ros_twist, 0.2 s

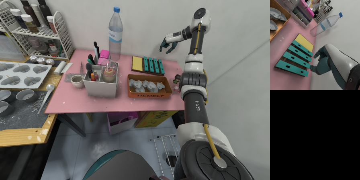R 548 -621 149, 20 -15 -97, 70 72 3, 17, tips 15 24 125, 15 69 126, 7 43 74, -10 41 66, -22 39 59. Base. Head -38 36. Camera 230 -59 429, 39 -49 -78, -57 -79 21

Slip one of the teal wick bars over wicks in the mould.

twist: {linear: {x: -0.068, y: -0.072, z: -0.193}, angular: {x: -0.08, y: 0.03, z: 0.36}}
gripper: {position: 0.017}
thumb: {thumb_x: 0.000, thumb_y: 0.000, thumb_z: 0.000}
index: {index_x: 0.000, index_y: 0.000, index_z: 0.000}
middle: {middle_x: 0.000, middle_y: 0.000, middle_z: 0.000}
ring: {ring_x: 0.000, ring_y: 0.000, ring_z: 0.000}
little: {little_x: 0.000, little_y: 0.000, little_z: 0.000}
cmd_vel: {linear: {x: 0.000, y: 0.000}, angular: {z: 0.00}}
head: {pan: 0.00, tilt: 0.00}
